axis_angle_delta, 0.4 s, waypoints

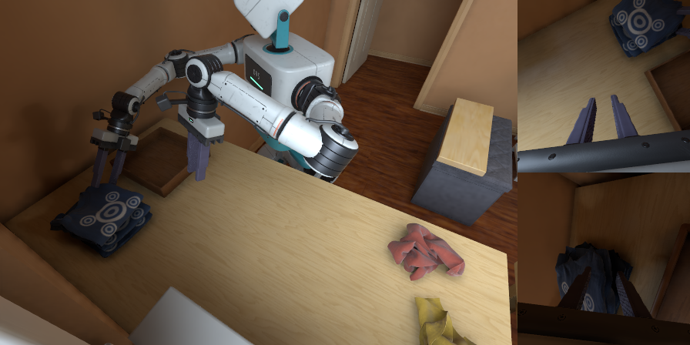R 712 63 72, 54 39 -74, -60 -44 -67, 49. L 453 275 201, 25 6 -97, 24 -97 1, 30. Base. Camera 518 787 690, -30 -64 -71, -90 43 0

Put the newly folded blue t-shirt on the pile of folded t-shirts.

right position: 0.2 0.1 -0.3; rotation: 1.00 0.01 0.00 0.5; gripper: 3.7
left position: 0.1 -0.1 0.0
base: 0.0 0.0 0.0
